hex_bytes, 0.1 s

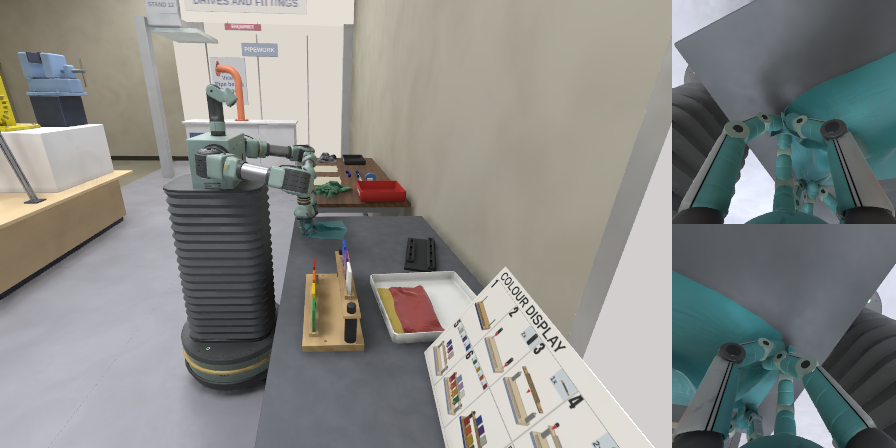R -136 605 1399, 0 100 0, -99 0 11, 10, tips 0 -8 142, -18 -10 134, -8 8 142. L -135 596 1551, 0 100 0, 98 0 22, 3, tips 0 10 145, 6 -5 144, -10 -5 144. Base. Camera 617, 1 37 93, 100 -1 0

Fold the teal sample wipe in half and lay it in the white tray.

7F97FF7CE800800800FFF8008008008008008008008008007FF8057D5800800800FFF800800800800800800800800800800800800
